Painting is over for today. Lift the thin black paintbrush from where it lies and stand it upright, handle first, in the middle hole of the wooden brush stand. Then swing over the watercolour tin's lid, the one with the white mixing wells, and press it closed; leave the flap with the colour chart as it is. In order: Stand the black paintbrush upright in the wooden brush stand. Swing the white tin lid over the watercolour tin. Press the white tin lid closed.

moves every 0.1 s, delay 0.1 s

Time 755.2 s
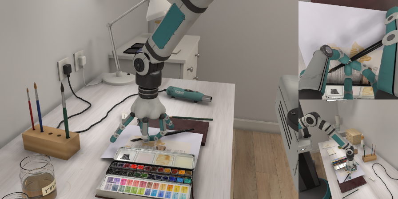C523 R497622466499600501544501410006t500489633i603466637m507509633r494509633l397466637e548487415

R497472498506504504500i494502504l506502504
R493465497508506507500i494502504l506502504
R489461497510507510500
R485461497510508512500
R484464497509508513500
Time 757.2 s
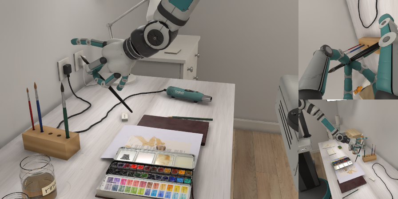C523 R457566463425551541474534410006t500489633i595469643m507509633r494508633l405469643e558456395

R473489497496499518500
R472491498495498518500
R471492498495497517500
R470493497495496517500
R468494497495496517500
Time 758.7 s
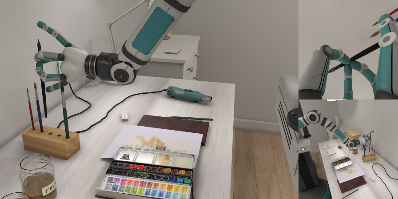C523 R421558460403500523477500403006t500489633i594469643m507509633r494508633l405469643e540485404

R501516499502498499500
R501520499502498499500
R501521499502498499500
R501518500
R501515500
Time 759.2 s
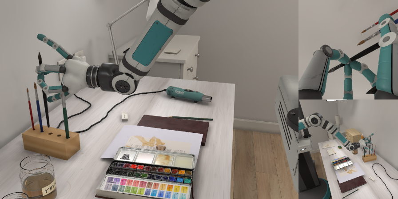C523 R421568460402501520480503402006t500489633i594469643m507509633r494508633l405469643e539491406

R501513499500500499500
R502512499
R501513499
R501514499
R501516499
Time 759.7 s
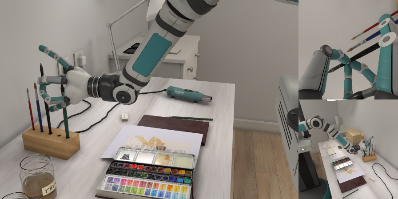C523 R421576460402502520480503402006t500489633i594469643m507509633r494508633l405469643e538497407

R501516499
R501515499
R501511499
R501506499
hold
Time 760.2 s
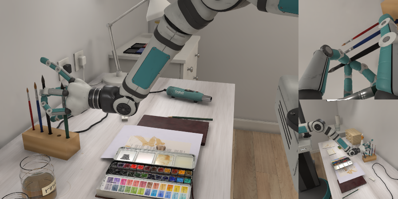C523 R421584460402502520480503402006t500489633i594469643m507509633r494508633l405469643e536504408

hold
R501498499t500503498m498497498r502498498
R501497499t500501499m499499499r501499499
R502497499t500499500m500501500r500501500
R503496498
R505496497t500499500m501501500r499501500
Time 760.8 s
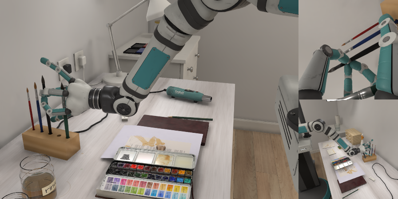C523 R421583460402502520480503402007t500489633i594469643m507510634r493509634l405469643e536504408

R507495496500500499500
R511495494500500498500t500497500m502502500r498502500
R515494493499500497500t500494499i508498495m503505499r496505499l492498495
R519493491499500496500t500491499i512496492m505507499r495508499l488496492
R523492488499500494500t500490499i512496491m506509499r494509499l488496491
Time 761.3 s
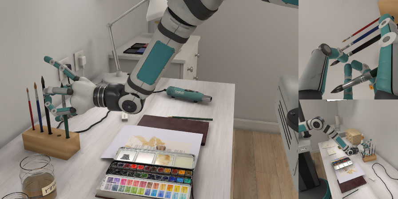C523 R426582458402505520480503402013t500485633i596469642m509512633r491511634l404469642e538498408

R527493486499500492500t500490500i510497492m506509500r494509500l490497492
R530495485498500491500t500493500i508498493l492498493
R533497483497500489500i506498495l494498495
R534497483496500488500m501501500
R534498485492502491500
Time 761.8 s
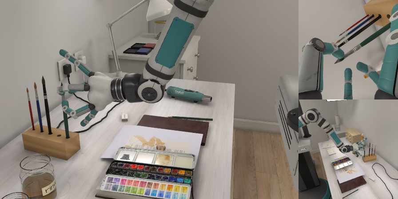C523 R440580451404520520480503402039t500473632i611464631m516522633r484522633l389464631e544480405

R533500488488504496500
R533502491485506498500
R534503493484507498500
R534503494484507498500
R535504495484507498500
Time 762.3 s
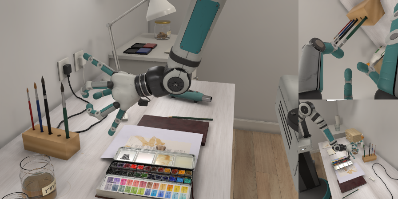C523 R459581445408534522472483406040t500472632i613463629m516523633r484522633l387463629e551468403

R535505495484507498500
R535505495484507498500
R535505495484507498500
R535505495483507498500
R534506495483507498500
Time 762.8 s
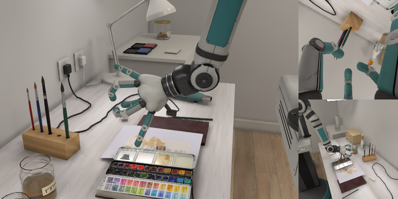C523 R478584442413544522458458419040t500472632i613463629m516523633r484522633l387463629e559461403

R534507495484507498500
R534507495484506498500
R535508495484506498500
R535508496484507498500
R534508496484507498500
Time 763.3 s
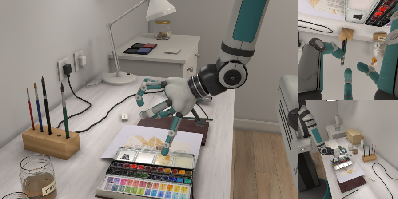C523 R496588440417553518448438442040t500472632i613463629m516523633r484522633l387463629e567457406

R534508495484507497500
R534509495484507497500
R534510495484507498500
R534510495484507498500
R534510495484507498500
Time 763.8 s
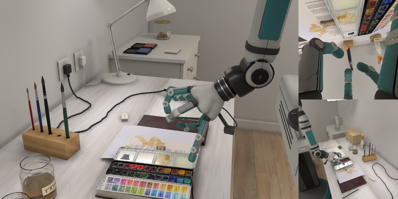C523 R514594438422561511439427470040t500472632i613463629m516523633r484522633l387463629e576456411

R533510496484507498500
R532510496484506498500
R529509496486506498500
R525508496489505498500
R519506496491504499500
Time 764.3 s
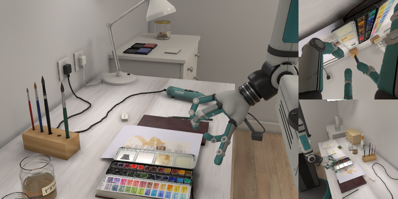C523 R532599436425566502434425501040t500472632i613463629m516523633r484522633l387463629e585458417

R511503497494502499500
hold
hold
hold
hold
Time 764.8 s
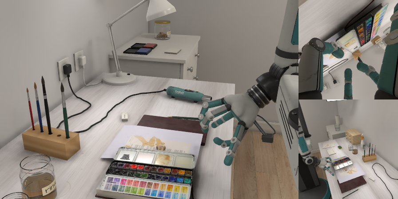C523 R537601435426567499433426510040t500472632i613463629m516523633r484522633l387463629e589459419

hold
Rt500508504i490504508m498497503r502498503l510504508
Rt500525507i462515524m500500514r502500514l538516524
Rt500540503i435525527m501502521r502501520l565526527
Rt500543495i427528518m498499518r503500517l573529518
Ri449519507m497497509l552521507
Rt500514493
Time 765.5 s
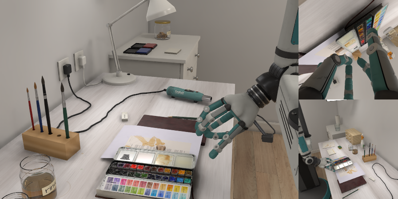C523 R537601435426567499433426510031t500509639i558485657m518526653r484525653l441485657e588459419

Rt500507495i492503499r503497500l512505498
Rt500500499i487503495m498496496r502496496l511503495
Rt500491506i492500485m497495485r502495485l512500485
Rt500486510i494498467m499498467r501495467l507497467
Rt500483511i507494459m504505458r495503460l498494459
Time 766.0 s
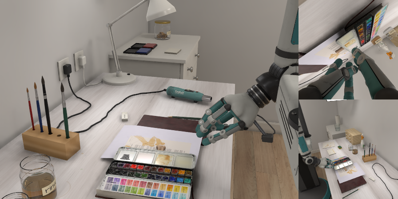C523 R537601435426567499433426510026t500522633i518498652m512517651r490518650l477498651e588459419

Ri511494468r497505470l492494468
Rr498507481
Rt500491505i504499494r498504494
Ri502500498r498503497l498499498
R501501499
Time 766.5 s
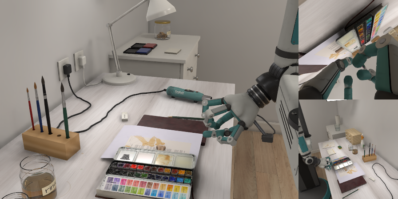C523 R537601435426567499433426510021t500504644i525492610m515521609r485521610l475492610e588459419

R501509499
R501518499
R500527500m500500499
R501532499
R501532499
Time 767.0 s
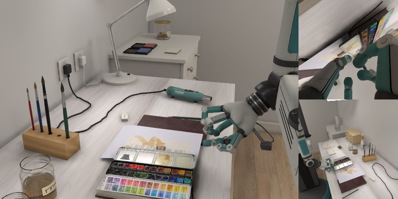C523 R537609435426567499433426510020t500500646i526492609m516522609r484522609l474492609e587466425

R499528499
R494521500501500500500
R490512501
R490503501
R493496502
